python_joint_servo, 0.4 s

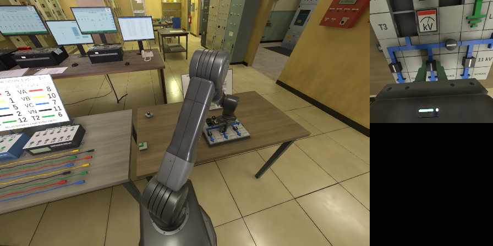R joints 45 48 78 0 53 -44, 401 -436 848, 0 0 -100, -2 -100 0, 23. Torso joints 423. Base. Head -16 43. Camera -90 -25 1469, 70 -20 -69, -28 -96 0
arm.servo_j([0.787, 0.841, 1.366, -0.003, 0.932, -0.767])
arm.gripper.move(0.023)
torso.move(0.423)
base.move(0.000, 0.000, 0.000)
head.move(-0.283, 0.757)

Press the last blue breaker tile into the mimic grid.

arm.servo_j([0.787, 0.857, 1.368, -0.003, 0.917, -0.766])
arm.gripper.move(0.038)
base.move(0.000, 0.000, 0.001)
